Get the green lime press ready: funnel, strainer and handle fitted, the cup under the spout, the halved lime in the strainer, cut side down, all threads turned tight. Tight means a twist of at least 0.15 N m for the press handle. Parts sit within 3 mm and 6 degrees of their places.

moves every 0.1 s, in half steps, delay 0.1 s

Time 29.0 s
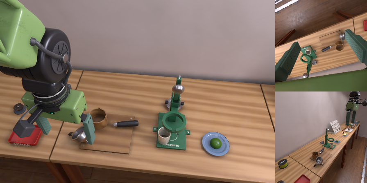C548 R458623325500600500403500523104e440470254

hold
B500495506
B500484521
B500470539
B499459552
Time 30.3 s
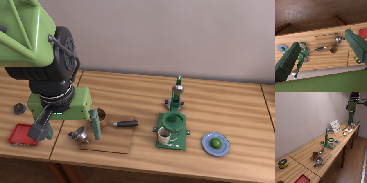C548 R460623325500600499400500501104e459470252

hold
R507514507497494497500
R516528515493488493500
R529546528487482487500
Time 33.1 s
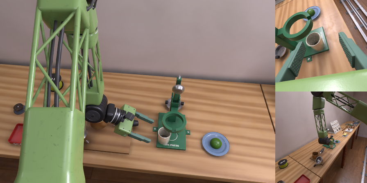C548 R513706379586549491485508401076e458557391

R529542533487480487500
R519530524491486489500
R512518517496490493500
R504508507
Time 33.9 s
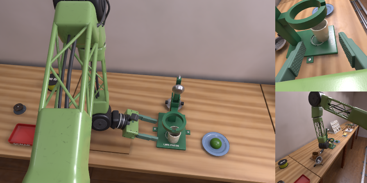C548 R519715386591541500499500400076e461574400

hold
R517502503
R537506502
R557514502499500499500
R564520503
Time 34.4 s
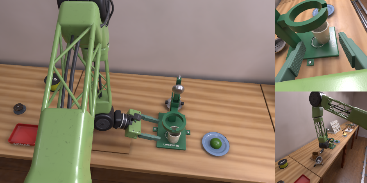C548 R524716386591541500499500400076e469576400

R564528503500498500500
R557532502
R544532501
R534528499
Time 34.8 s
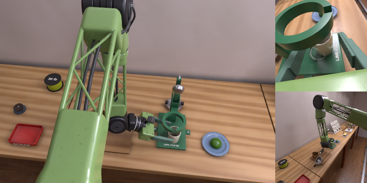C548 R536721387591540500500500400076e480581401

R524522501
R517516500
R508508500
hold
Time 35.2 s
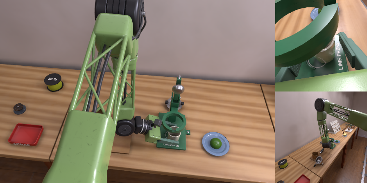C548 R542727387591540500500500400076e487586402

hold
R499500499500500500460
R500500500500500500460
R500500500500500500460
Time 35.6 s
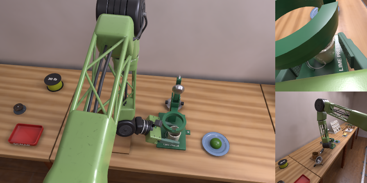C548 R542727387591540500500500400067e487586402

R500500500500500500460
R500500500500500500490
R500500500500500500490
R500500500500500500490
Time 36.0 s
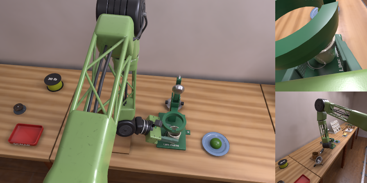C548 R542727387591540500500500400053e487586402

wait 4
R494482500
R484466499
R456466494500490500500
R429478495503480500500
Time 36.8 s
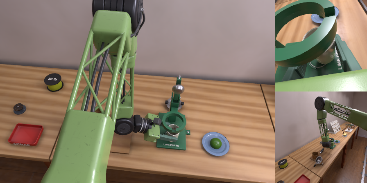C548 R540722387591541501501500400053e485583401

R418496507501476499500
R431510517500478500500
R488516521499484501500
R547512520499492501500
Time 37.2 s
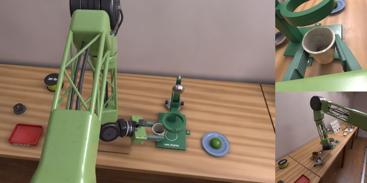C548 R525722389590541518519500402053e471584403

R575508517500496500500
R567506514
R547504509
R531504508
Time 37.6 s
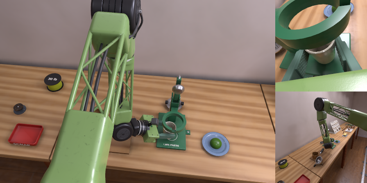C548 R539724392589541519521500402053e486585402

R516502504
hold
hold
R499502499501502504500
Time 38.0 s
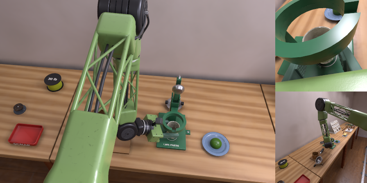C548 R541724393589541519521500402053e488585401

R497506497503502506500
R497512497501502504500
R499514499
R500510500
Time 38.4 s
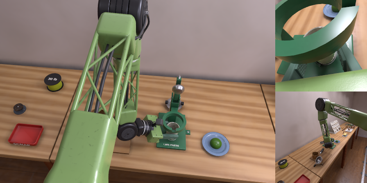C548 R541726393588543518519502402053e489585401

hold
hold
R500502500500500503513
hold
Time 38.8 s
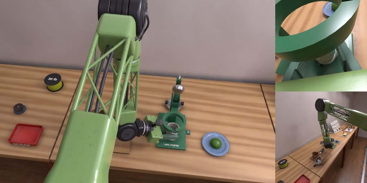C548 R541727393588543518519502402056e489586402

hold
R500500500500500500500
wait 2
R480498497
R459494494
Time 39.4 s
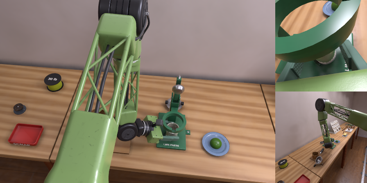C548 R541727393588543518519502402066e489586402

R438490490
R426488490
R415482496501508504500
R407476499502516510500
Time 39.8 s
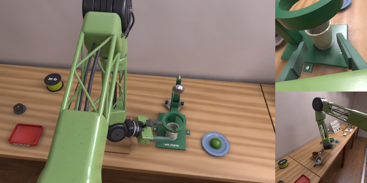C548 R529725391588543519520502402066e475585403

R401472502502518513500
R400474506502520513484
R398474507502520513500
R398474507502520513471
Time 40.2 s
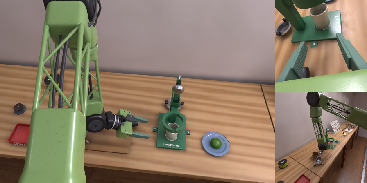C548 R505719391586551507505505400059e447570397

R398474507502520513500
R398476510502520513483
R397478512502520513500
R397480512502518513500
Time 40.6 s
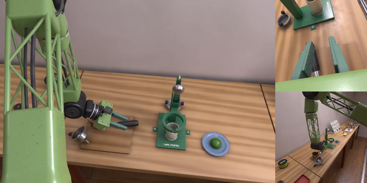C548 R485714393582558497492506401028e434562392

R396484513499518513500
R396490513499518513500
R396502513500518511500
R395510507500516511500
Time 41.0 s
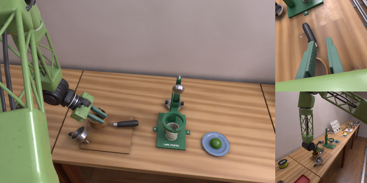C548 R462710395575565486478505403022e420555385

R395520505500516511500
R395528502502516513500
R398536499500514511500
R402540497500514511500
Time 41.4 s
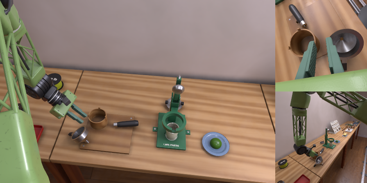C548 R436715396566572477464503407022e404559382

R417538497500512511500
R432532495499510510500
R453524497499508507500
R470518499500506503500
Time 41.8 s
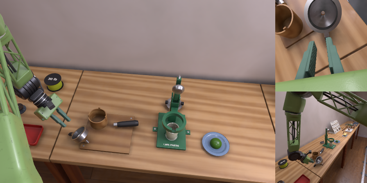C548 R420722396559576472457501410022e396564382

R486508500
hold
R500500500
hold
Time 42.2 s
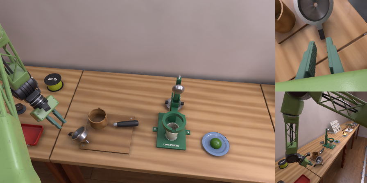C548 R416724395558576471455500411022e394566382

R501502499
R511512494
R521526490500500503500
R528538485
R531542483
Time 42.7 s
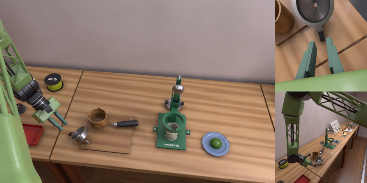C548 R418727394557577471455500411022e395567383

R528540485
R522532488
R517524491
R513516493
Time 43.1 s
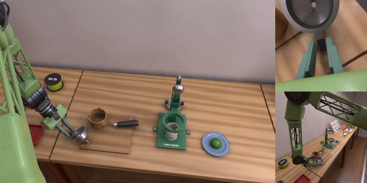C548 R424735391557577471455499411022e398573387

R507508496
hold
hold
R500500500500500500478
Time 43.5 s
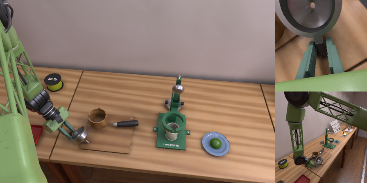C548 R426738390557577471455500411022e398575388

hold
hold
hold
hold
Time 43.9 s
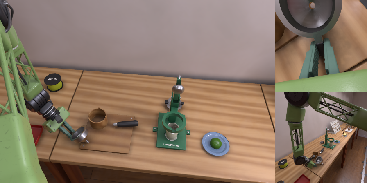C548 R426738390557577471455500411013e398575388

hold
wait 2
R500480500
R500458500
R497440497
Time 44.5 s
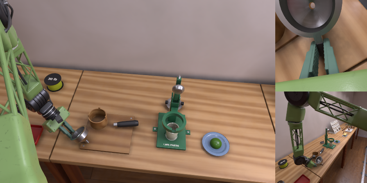C548 R426736390557577471455500411013e398574388

R493432493
R487430485
R485436478
R487454482
